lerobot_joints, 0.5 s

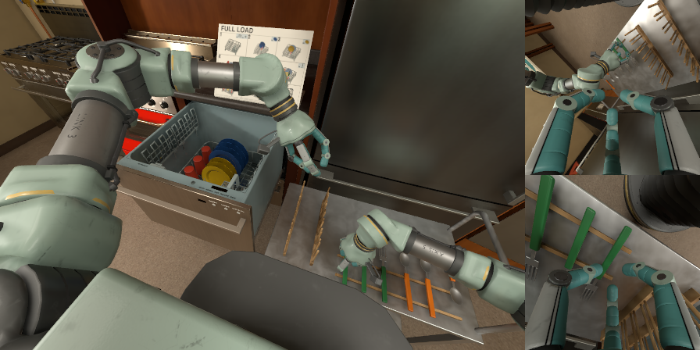R joints 55 36 -88 105 -151 95 132, 414 -160 225, 0 0 -100, -1 100 0, 34, tips 0 -25 146, 22 12 146, -21 12 147. L joints 103 34 -103 98 149 -65 -38, 476 21 552, -16 -62 -77, 20 74 -64, 27, tips 0 21 146, 19 -11 147, -19 -11 147. Torso joints 356. Base. Head 20 48. Camera 100 27 914, 63 23 -74, 34 -94 0
{"right_j1.pos": 55.4, "right_j2.pos": 36.2, "right_j3.pos": -88.0, "right_j4.pos": 104.9, "right_j5.pos": -151.0, "right_j6.pos": 95.0, "right_j7.pos": 132.3, "right_grip.pos": 24, "right_thumb_x.pos": 0.0, "right_thumb_y.pos": -25.2, "right_thumb_z.pos": 146.4, "right_index_x.pos": 21.6, "right_index_y.pos": 12.4, "right_index_z.pos": 146.4, "right_middle_x.pos": -21.3, "right_middle_y.pos": 12.1, "right_middle_z.pos": 146.9, "left_j1.pos": 102.5, "left_j2.pos": 34.1, "left_j3.pos": -103.3, "left_j4.pos": 97.8, "left_j5.pos": 148.9, "left_j6.pos": -64.9, "left_j7.pos": -37.8, "left_grip.pos": 19, "left_thumb_x.pos": 0.0, "left_thumb_y.pos": 21.5, "left_thumb_z.pos": 146.4, "left_index_x.pos": 18.6, "left_index_y.pos": -10.5, "left_index_z.pos": 146.8, "left_middle_x.pos": -18.7, "left_middle_y.pos": -11.1, "left_middle_z.pos": 146.7, "t1.pos": 356.0, "forward.pos": 0.0, "left.pos": 0.0, "turn_left.pos": 0.0, "pan.pos": 20.0, "tilt.pos": 47.9}

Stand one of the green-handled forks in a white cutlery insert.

{"right_j1.pos": 52.4, "right_j2.pos": 34.9, "right_j3.pos": -88.3, "right_j4.pos": 100.6, "right_j5.pos": -152.1, "right_j6.pos": 92.2, "right_j7.pos": 132.0, "right_grip.pos": 24, "right_thumb_x.pos": 0.0, "right_thumb_y.pos": -25.1, "right_thumb_z.pos": 146.5, "right_index_x.pos": 21.7, "right_index_y.pos": 12.7, "right_index_z.pos": 147.0, "right_middle_x.pos": -21.7, "right_middle_y.pos": 12.2, "right_middle_z.pos": 147.0, "left_j1.pos": 102.4, "left_j2.pos": 34.2, "left_j3.pos": -103.4, "left_j4.pos": 97.8, "left_j5.pos": 148.8, "left_j6.pos": -64.8, "left_j7.pos": -37.8, "left_grip.pos": 19, "left_thumb_x.pos": 0.0, "left_thumb_y.pos": 20.7, "left_thumb_z.pos": 146.2, "left_index_x.pos": 19.1, "left_index_y.pos": -10.4, "left_index_z.pos": 146.6, "left_middle_x.pos": -18.9, "left_middle_y.pos": -11.1, "left_middle_z.pos": 146.6, "t1.pos": 356.9, "forward.pos": 0.0, "left.pos": 0.2, "turn_left.pos": 0.0, "pan.pos": 20.0, "tilt.pos": 47.9}
